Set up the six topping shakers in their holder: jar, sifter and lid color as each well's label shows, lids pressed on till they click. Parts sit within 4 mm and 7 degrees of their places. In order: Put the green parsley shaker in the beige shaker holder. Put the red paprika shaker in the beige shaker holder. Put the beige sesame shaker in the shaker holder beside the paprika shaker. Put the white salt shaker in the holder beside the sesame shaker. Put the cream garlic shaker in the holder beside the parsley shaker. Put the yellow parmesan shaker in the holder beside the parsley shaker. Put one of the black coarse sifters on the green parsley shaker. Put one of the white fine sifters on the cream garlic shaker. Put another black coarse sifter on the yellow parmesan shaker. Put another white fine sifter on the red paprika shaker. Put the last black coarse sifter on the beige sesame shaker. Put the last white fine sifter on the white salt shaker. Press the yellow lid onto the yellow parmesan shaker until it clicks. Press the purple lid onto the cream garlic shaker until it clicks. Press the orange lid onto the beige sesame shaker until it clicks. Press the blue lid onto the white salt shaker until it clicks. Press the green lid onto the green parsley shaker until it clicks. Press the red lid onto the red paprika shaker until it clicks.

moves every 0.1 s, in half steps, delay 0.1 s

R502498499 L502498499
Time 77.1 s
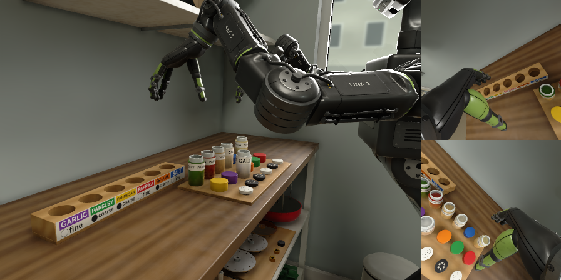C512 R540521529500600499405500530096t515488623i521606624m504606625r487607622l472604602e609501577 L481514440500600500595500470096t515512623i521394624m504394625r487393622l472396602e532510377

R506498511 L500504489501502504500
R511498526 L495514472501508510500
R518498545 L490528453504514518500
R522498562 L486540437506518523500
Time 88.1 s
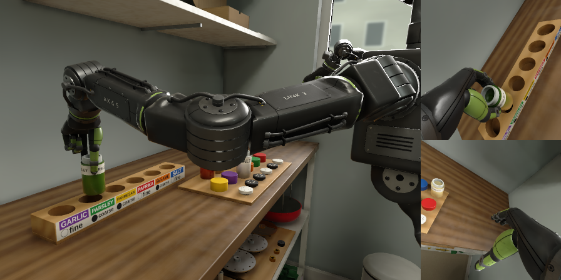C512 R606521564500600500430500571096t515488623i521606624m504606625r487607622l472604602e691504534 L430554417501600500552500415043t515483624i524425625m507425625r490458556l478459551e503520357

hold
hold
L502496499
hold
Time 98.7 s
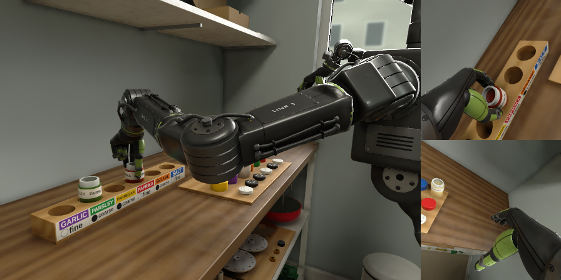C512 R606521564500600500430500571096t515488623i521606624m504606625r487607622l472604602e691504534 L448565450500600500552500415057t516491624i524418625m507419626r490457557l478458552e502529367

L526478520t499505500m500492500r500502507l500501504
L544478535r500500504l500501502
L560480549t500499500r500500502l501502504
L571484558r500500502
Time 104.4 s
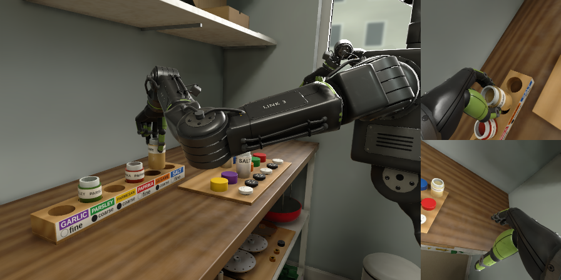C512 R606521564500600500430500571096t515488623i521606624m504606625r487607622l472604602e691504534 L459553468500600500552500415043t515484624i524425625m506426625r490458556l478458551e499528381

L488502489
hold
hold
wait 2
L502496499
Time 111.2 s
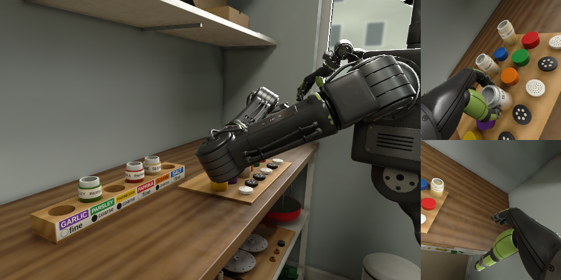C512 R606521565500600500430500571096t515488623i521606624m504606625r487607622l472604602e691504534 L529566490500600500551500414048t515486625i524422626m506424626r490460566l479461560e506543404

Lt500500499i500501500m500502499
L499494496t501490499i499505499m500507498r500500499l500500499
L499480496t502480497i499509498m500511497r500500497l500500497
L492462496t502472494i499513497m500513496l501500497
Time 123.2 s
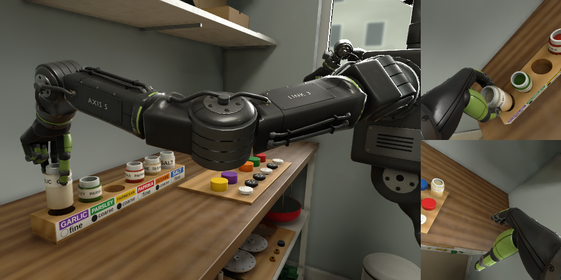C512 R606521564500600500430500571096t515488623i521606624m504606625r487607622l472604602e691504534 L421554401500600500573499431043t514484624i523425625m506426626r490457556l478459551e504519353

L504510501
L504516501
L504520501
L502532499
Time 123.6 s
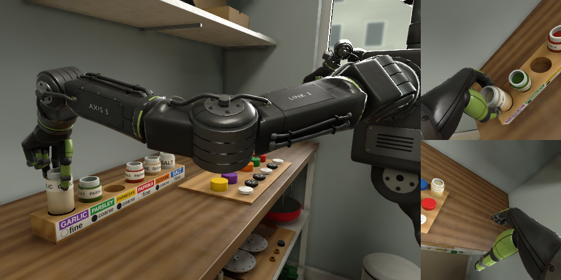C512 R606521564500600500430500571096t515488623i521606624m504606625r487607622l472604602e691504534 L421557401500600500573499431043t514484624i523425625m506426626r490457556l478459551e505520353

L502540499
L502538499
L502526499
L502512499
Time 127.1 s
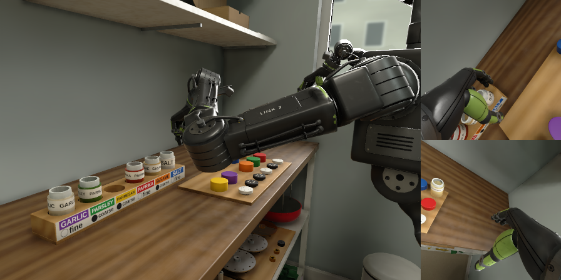C512 R606521565500600500430500571096t515488623i521606624m504606625r487607622l472604602e691504534 L487554489500600500561500421069t515495624i524411625m507411626r490459566l479461560e501534400

L562500580
L562498580500504500500e522492581
L564498581500504500500
L561498578503504501500
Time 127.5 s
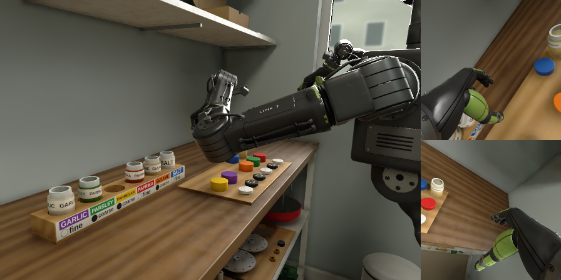C512 R606521565500600500430500571096t515488623i521606624m504606625r487607622l472604602e691504534 L500554505500600499559499419069t515495624i524411625m507411626r490459566l479461560e505533414

L564498579503504501500
L563498577500504500500
L564498579500506500500
L562500580
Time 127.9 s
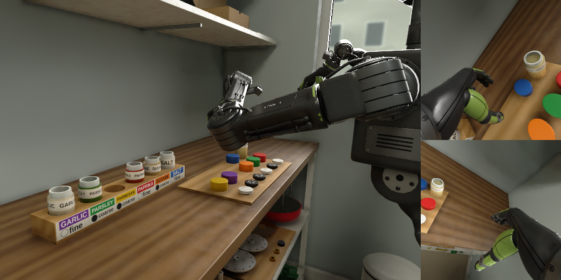C512 R606521565500600500430500571096t515488623i521606624m504606625r487607622l472604602e691504534 L515554526500600499556499417069t515495624i524411625m507411626r490459566l479461560e516530436

L564498579502504499500e558472569
L559498572502504499500e552456562
L550498563503504501500e546452552
L535498545e537460540
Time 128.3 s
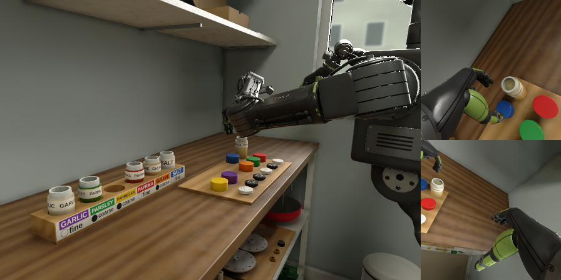C512 R606521565500600500430500571096t515488623i521606624m504606625r487607622l472604602e691504534 L529555544500600499553499415069t515495624i524411625m507411626r490459566l479460560e528522450

L524496527e526468525
L511496513
hold
hold
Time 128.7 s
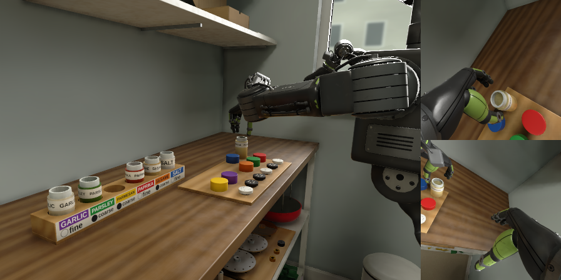C512 R606521565500600500430500571096t515488623i521606624m504606625r487607622l472604602e691504534 L533555550499600500552500415069t515495624i524411625m507411626r490459566l479460560e531518453

hold
L501498496
L501500496t500495500i500506500m500505500
L501516496500502500500e499502498
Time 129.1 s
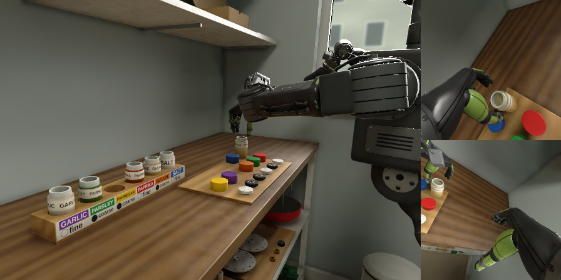C512 R606521565500600500430500571096t515488623i521606624m504606625r487607622l472604602e691504534 L533555550499600500552500415069t515495624i524411625m507411626r490459566l479460560e531518453

L501532496i500506500m500505500e497500499
L501538496t500496500i500505500m500505500e497500497
L501538496t500496500i500505500m500505500e499502498
L501528496t500496500i500505500m500506500
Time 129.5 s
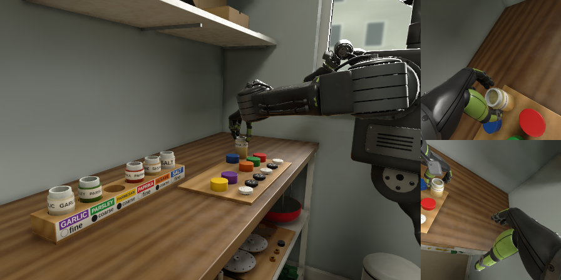C512 R606521565500600500430500571096t515488623i521606624m504606625r487607622l472604602e691504534 L533563549499600500552500414054t515489624i524420625m507419626r490459566l479460560e530518452

L499518496t500496500i500505500m500506500e503500501
Lt500496500i500505500m500506499e503498501
L501500496t500496500i500505500m500506499
Lt500495499i500501500m500503499
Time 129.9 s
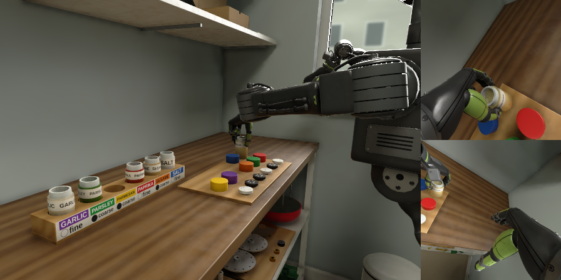C512 R606521565500600500430500571096t515488623i521606624m504606625r487607622l472604602e691504534 L533566549499600500552500414046t515486625i524425625m507425625r490459566l479460560e530518452

Lt501485498i499505499m499506498r500500498l500500498
Lt502475495i499510498m499510497r500500497
L499494498t502474495i499511498m500512497l500500497
L499476496t502473494i499513497m500514496r500500497
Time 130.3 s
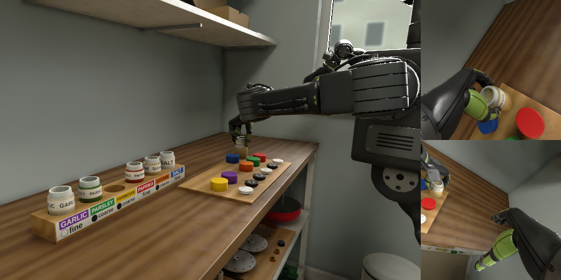C512 R606521565500600500430500571096t515488623i521606624m504606625r487607622l472604602e691504534 L533566549499600500552500414044t516484624i524425625m506425625r490459563l479460557e530518452

L495456491r500500497l501500498
L477446470r500500497l501499498
L457446445i498513498r500500497l501499498e443478458
L443456427e429484438
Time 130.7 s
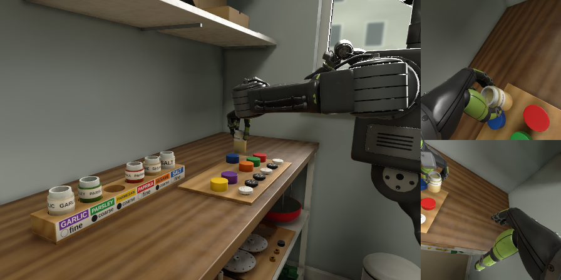C512 R606521565500600500430500571096t515488623i521606624m504606625r487607622l472604602e691504534 L530558545499600500552500414043t516484624i524426625m506425625r490460561l479460555e526516450

L436466419t501473494r500499497l500500498e431492431
L435476417499500498500e438500426
L436480419l500500498e446500424
L435482417e450494424
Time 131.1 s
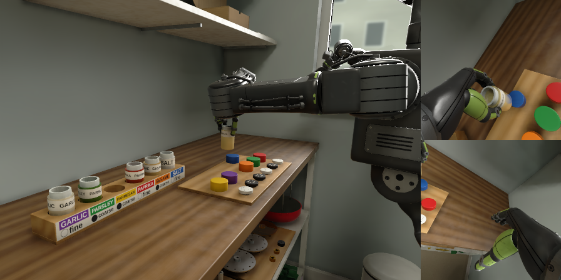C512 R606521565500600500430500571096t515488623i521606624m504606625r487607622l472604602e691504534 L514551526500600500552501414043t515484624i524426625m506425625r491459557l479460552e508514430

L435482417r499499499l500499499
L432480414
L432478414
L432482416r500499499l500499499
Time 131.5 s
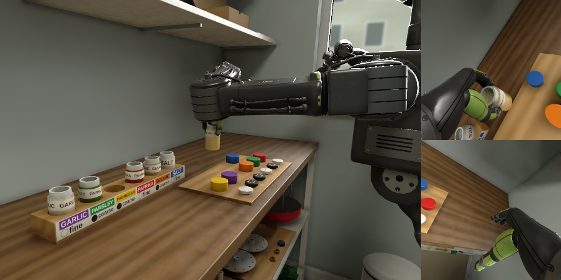C512 R606521565500600500430500571096t515488623i521606624m504606625r487607622l472604602e691504534 L499547507500600500552500414043t515484624i524426625m506425625r490458557l478459552e499513411

L433482418e480492418
L433480418e484486419
L433480418
L432482416
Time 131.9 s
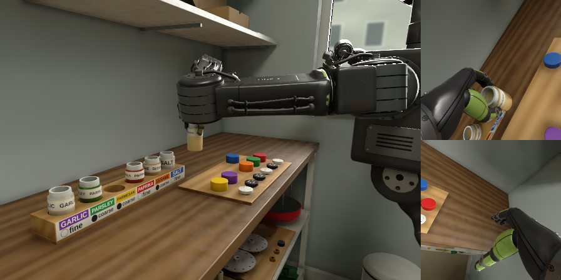C512 R606521565500600500430500571096t515488623i521606624m504606625r487607622l472604602e691504534 L486544492500600500552500414043t515484624i524426625m506425625r490457556l478458551e496511397

L434482415
L434482415
L433482418
L433480418
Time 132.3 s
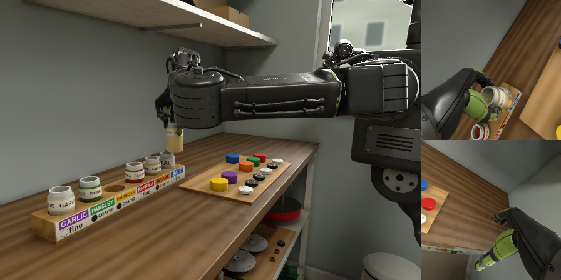C512 R606521564500600500430500571096t515488623i521606624m504606625r487607622l472604602e691504534 L469540471500600500552500414043t515484624i524426625m506425625r490457556l478458551e496511377

L433480418
L435482417
L435484417e510488456
L435488417
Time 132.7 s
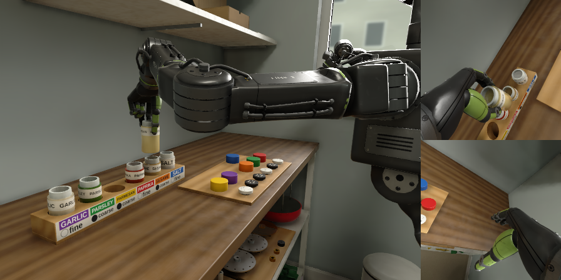C512 R606521564500600500430500571096t515488623i521606624m504606625r487607622l472604602e691504534 L456537455500600500552500414043t515484624i524426625m506425625r490457556l478458551e497510368

L439494422
L444516431
L451538439
L468556456
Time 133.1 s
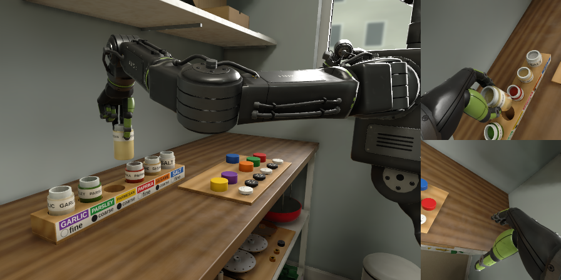C512 R606521564500600500430500571096t515488623i521606624m504606625r487607622l472604602e691504534 L443539439500600500552500414043t515484624i524426625m506425625r490457556l478458551e500509361

L480562473
L491554486
L498538494
L502518499
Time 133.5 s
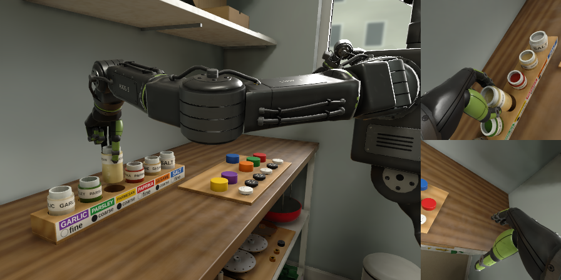C512 R606521564500600500430500571096t515488623i521606624m504606625r487607622l472604602e691504534 L438552434500600500552500414043t515484624i524426625m506425625r490457556l478458551e501512358

hold
hold
L504502501
L506510500
L506518500500498500500
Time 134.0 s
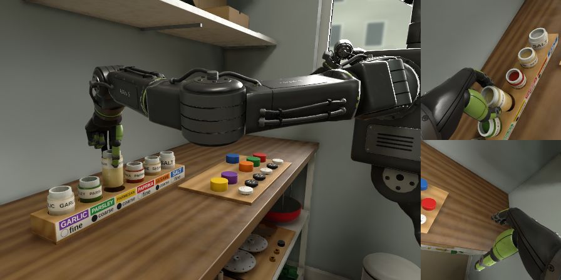C512 R606521564500600500430500571096t515488623i521606624m504606625r487607622l472604602e691504534 L439555434500600500552500414043t515484624i524426625m506425625r490457556l478458551e501513357

L504522499
L502532499t503473494m500513497
L502540499
L503538501
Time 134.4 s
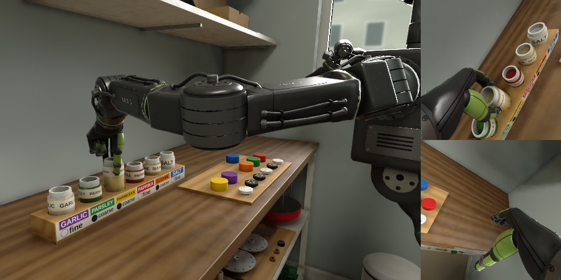C512 R606521564500600500430500571096t515488623i521606624m504606625r487607622l472604602e691504534 L439560434500600500552500415043t515484624i524426625m506425625r490457556l478458551e502515357

L502526499
L502512499e500498500
hold
hold
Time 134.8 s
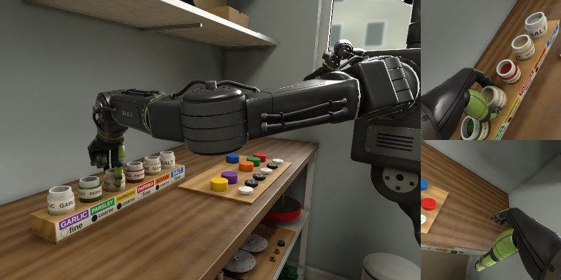C512 R606521564500600500430500571096t515488623i521606624m504606625r487607622l472604602e691504534 L439567434500600500552500415043t516484624i524426625m506426626r490457556l478458551e502516357

hold
Lt501480496i499510498m500510497
Lt500493499i500503499m500503499
L501498497t500501500i500499500m500499500
L501496497t500503500i500497500m500497500
